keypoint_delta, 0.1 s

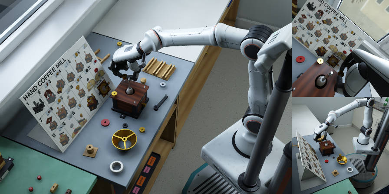R -103 1280 1268, -3 100 1, -93 -3 37, 8, tips 24 45 154, 25 84 157, 9 64 89, -14 61 79, -31 60 72. Base. Camera 1389, 0 74 67, 100 1 0

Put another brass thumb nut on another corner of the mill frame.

R501505499491500504505500498t501505498i501494498m500500500r500500500l501500500 B500500500
